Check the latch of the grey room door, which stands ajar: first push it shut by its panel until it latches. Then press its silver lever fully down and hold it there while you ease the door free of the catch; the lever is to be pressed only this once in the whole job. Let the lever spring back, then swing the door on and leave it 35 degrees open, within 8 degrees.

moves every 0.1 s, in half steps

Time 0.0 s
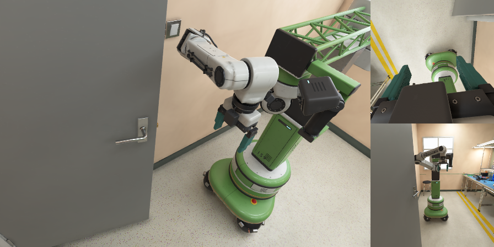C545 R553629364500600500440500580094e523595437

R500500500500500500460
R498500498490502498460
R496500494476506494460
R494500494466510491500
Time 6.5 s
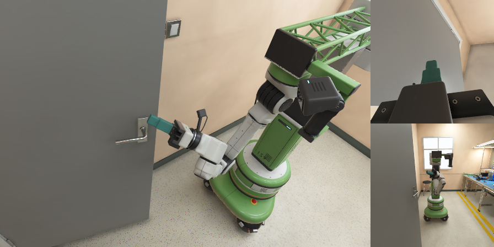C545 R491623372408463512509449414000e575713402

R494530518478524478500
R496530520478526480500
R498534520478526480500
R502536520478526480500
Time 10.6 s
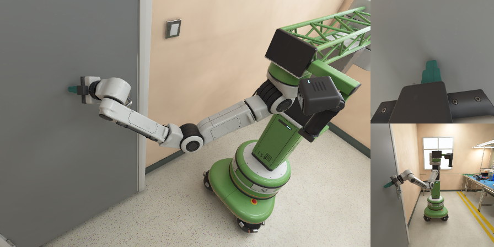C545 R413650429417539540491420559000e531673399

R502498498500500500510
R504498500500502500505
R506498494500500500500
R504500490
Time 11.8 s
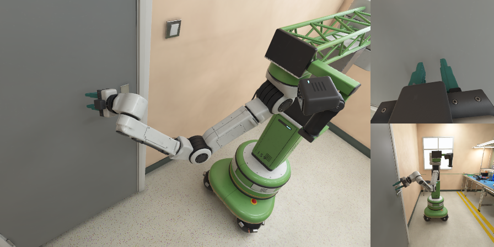C545 R433656421421539548486413548037e541686395

R588550522524504486500
R583554533524504486500
R573558543524506488500
R563560549524506488500
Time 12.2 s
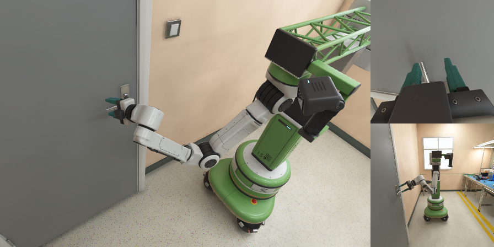C545 R449668428426537557480408533049e553699400

R543558549522506488500
R521552544518504490500
R505538530510502492500
R502518514504502496500
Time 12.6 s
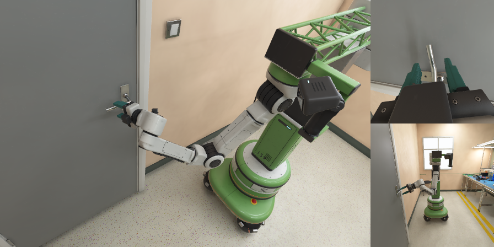C545 R453677435430535562474406524049e561706405

R500502504
hold
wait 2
R498500502
R484506514
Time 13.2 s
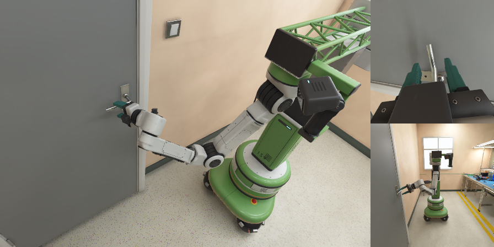C545 R453678436430535562474406524049e561706405

R470514525
R461520535
R461520535500500500489
R465516531
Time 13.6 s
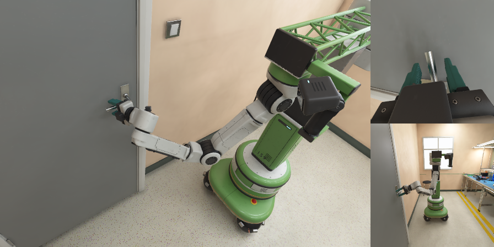C545 R445682443430535563474406524049e557705407

R474512522
R486506512
R496502504
hold
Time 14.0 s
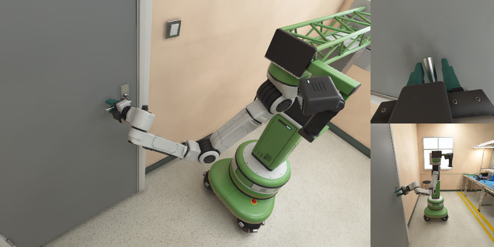C545 R442683445430535563474406524038e555703408

R502500500500498500462
hold
R500500500500500500500
hold
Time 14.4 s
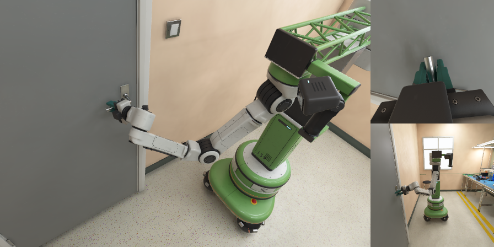C545 R443683445430535562474406523021e556704408

R500500502
R500512504506500494500
R502526506512500486500
R504538508518502476500
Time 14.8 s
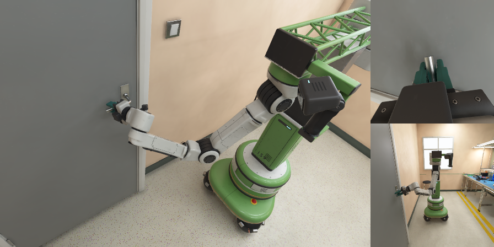C545 R443684446431536563469407518020e556703409

R508544510520502472500
R510544512521502470500
R514544514521502470500
R516542518521502470500
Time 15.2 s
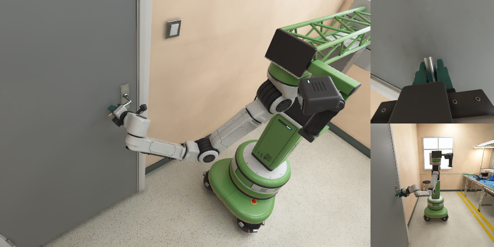C545 R444690447439538570449414503021e555703409

R520542520521502470500
R522540522521502470500
R522536524518502472500
R522532522514502478500
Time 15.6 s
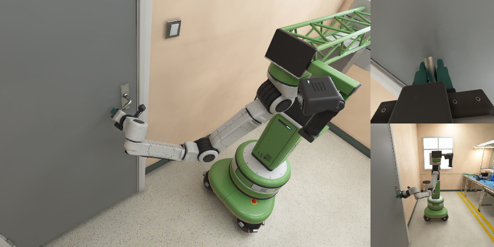C545 R447696449448538577431429488021e555703410

R518526520508502486500
R514520518504504492500
R514520518
hold
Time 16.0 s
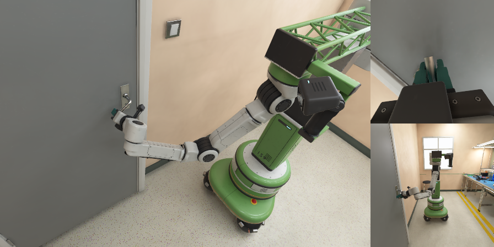C545 R448696449450538578427433486021e554703410

hold
R522520506498506500500
R530520493498508500500
R538520481498512500500
R540520477498512500500
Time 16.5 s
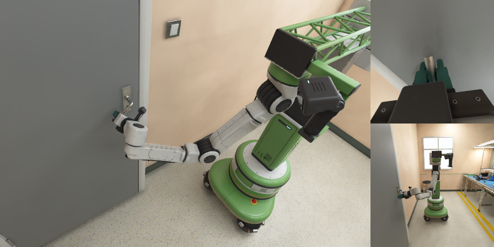C545 R451696445452538579427433488021e555703408

R540520477498512500500
R538520481496512500500
R532520489496510500500
R524518498496508502500
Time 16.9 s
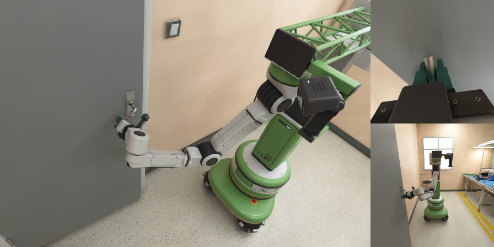C545 R455696437456538582426433491021e557704405

R510510504490506512500
R498500504482504524500
R488490502477502532500
R488484498475502536500
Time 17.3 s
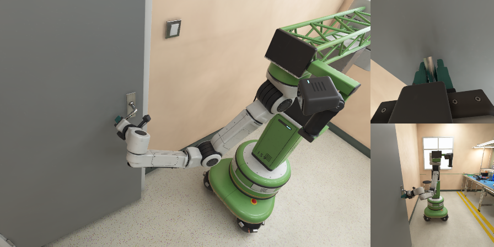C545 R454695436453539579435424499022e557704405

R490482496475502536500
R490480496477502536500
R492478498477502536500
R492478498477502536500
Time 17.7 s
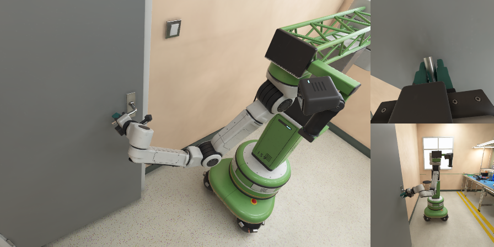C545 R451690434444539573453412511021e557704404

R494476498479504534500
R496476500481502530500
R498480500488502522500
R500488498492502514500
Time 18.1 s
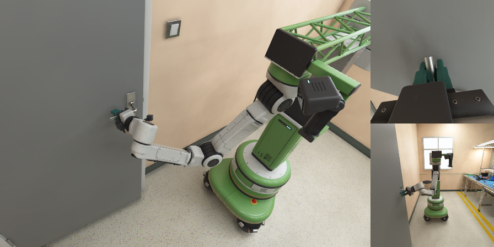C545 R450683434436536568473407524020e558704404

R508496484496504508500
R519498464496506506500
R529498442
R533498429496502506500
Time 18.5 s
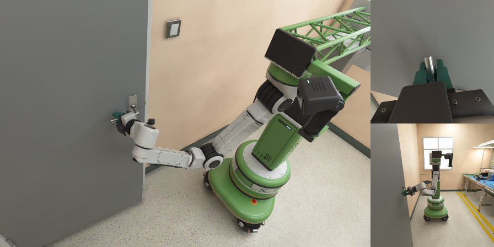C545 R453683428437535569476406526021e559705402

R535498415494500508500
R536498407494500508500
R534500401496500508500
R532500399496502508500
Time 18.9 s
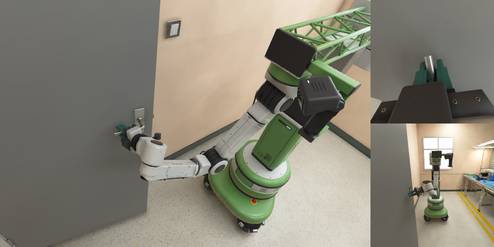C545 R460683409436534568481406529020e563705396

R528500396496500506500
R524500396496500506500
R520500396498500506500
R518500396498500506500
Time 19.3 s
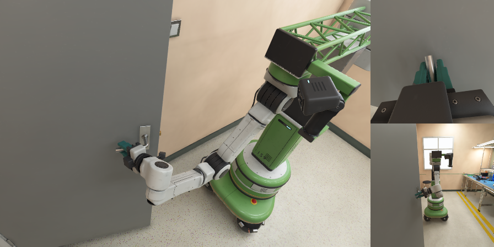C545 R465682387435533568486406531020e564702388

R514502394498500506500
R510502396496500506500
R506502404496498506500
R503502416498498504500
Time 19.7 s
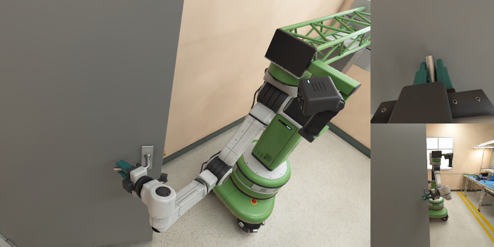C545 R468682365433531568490406533020e563695378

R501502432498500504500
R499502444
R499504462500500502500
R498504474
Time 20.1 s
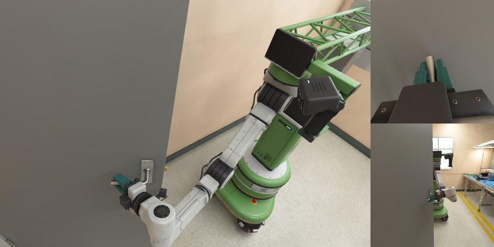C545 R468682353433530568493406534020e561689371

R500504488500502500500
hold
hold
hold
R500504504500500500519
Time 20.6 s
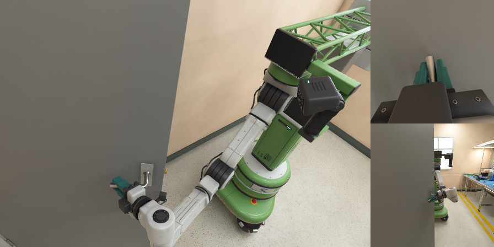C545 R468682351433530568493406534020e561687369

hold
hold
hold
hold
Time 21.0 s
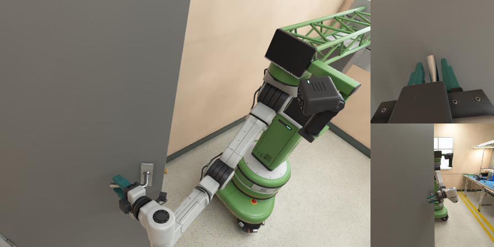C545 R468682351433530568493406534039e561687370

hold
R508494492500500500531
R526488474
R545480455
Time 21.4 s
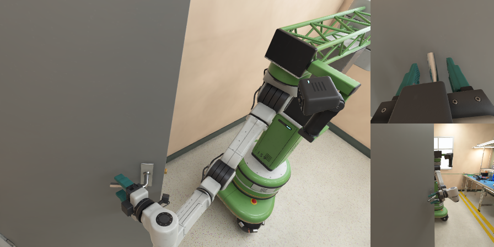C545 R471681348433529568493406534061e562687368

R555474445
R553474447
R547478453
R533486467
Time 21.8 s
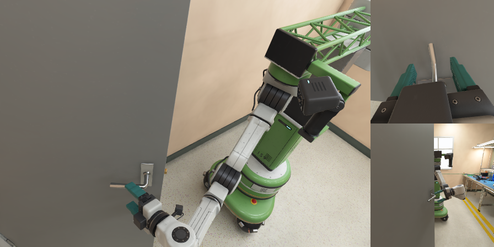C545 R481676337433529568493406534070e566684362

R516492484
hold
hold
hold
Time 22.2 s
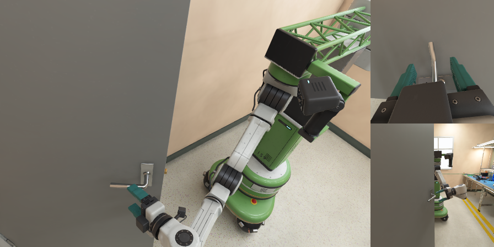C545 R482676336433529568493406534070e566683361

hold
hold
hold
hold
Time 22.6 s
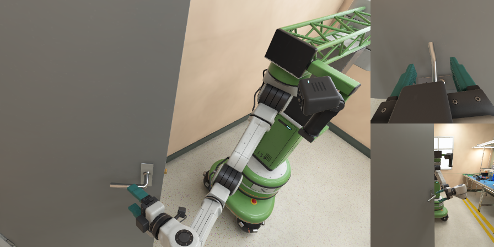C545 R482676336433530568493406534070e566683361

done
